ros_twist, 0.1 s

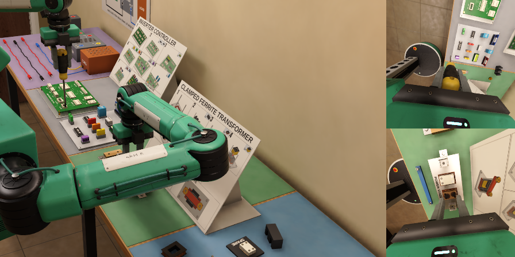R 487 -26 93, -1 0 -100, 99 -16 -1, 30. L 437 307 293, 0 -1 -100, 99 -15 0, 31. Camera -213 -1099 922, 57 66 -49, 77 -63 6

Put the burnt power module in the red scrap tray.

right_twist: {linear: {x: -0.012, y: 0.002, z: -0.116}, angular: {x: -0.02, y: -0.07, z: 0.01}}
right_gripper: {position: 0.058}
left_twist: {linear: {x: 0.000, y: 0.000, z: 0.000}, angular: {x: 0.00, y: 0.00, z: 0.00}}
left_gripper: {position: 0.000}
